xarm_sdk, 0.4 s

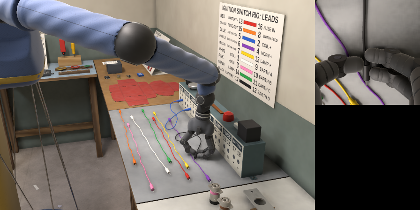R 757 -408 4, -9 5 -99, 80 -59 -10, 4, tips 0 -17 159, 15 5 160, -15 14 160. Base. Camera 274 -1563 737, 24 89 -37, 96 -27 -2
arm.set_servo_cartesian([757.2, -407.9, 3.8, -174.1, 0.6, 53.4])
arm.set_gripper_position(22)
arm.move_thumb(0.0, -16.8, 158.7)
arm.move_index(15.2, 5.3, 160.3)
arm.move_middle(-15.2, 14.1, 160.1)
base.move(0.0, 0.0, 0.0)

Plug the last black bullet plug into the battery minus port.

arm.set_servo_cartesian([756.9, -408.3, 6.0, -174.1, 0.6, 53.4])
arm.set_gripper_position(0)
arm.move_thumb(0.0, -10.4, 155.9)
arm.move_index(15.2, 2.4, 158.1)
arm.move_middle(-15.2, 8.9, 158.0)
